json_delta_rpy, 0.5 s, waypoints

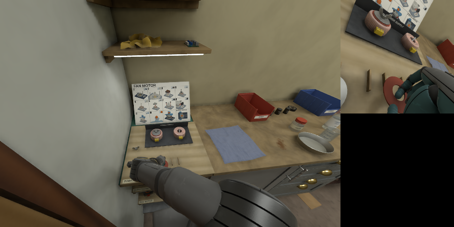R 321 136 51, 1 1 -100, 71 -70 0, 5, tips 15 26 91, 15 51 92, 5 37 55. Base. Camera 23 143 625, 77 -15 -62, -20 -98 0

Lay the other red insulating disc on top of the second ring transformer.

{"arm": {"position": {"x": 88.6, "y": -71.6, "z": 31.7}, "rotation": {"roll": 6.0, "pitch": -5.8, "yaw": 29.0}, "grip": 0.02, "thumb": {"thumb_x": 0.7, "thumb_y": 2.2, "thumb_z": -1.0}, "index": {"index_x": 0.0, "index_y": -3.0, "index_z": -1.1}, "middle": {"middle_x": 0.0, "middle_y": 0.0, "middle_z": 1.9}}, "base": {"forward": -0.1, "left": 0.0, "turn_left": 0.0}}
